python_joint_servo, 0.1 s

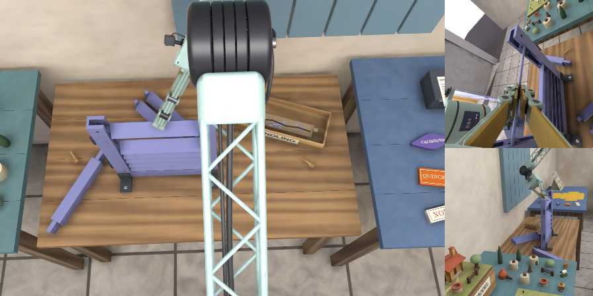R joints 11 55 84 30 88 88, 741 39 368, -52 61 -61, 69 -12 -71, 5. Torso joints 209. Camera 215 -14 1428, 36 -8 -93, -22 -98 0
arm.servo_j([0.185, 0.956, 1.462, 0.524, 1.528, 1.538])
arm.gripper.move(0.005)
torso.move(0.209)

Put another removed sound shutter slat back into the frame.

arm.servo_j([0.185, 1.004, 1.471, 0.526, 1.466, 1.510])
arm.gripper.move(0.000)
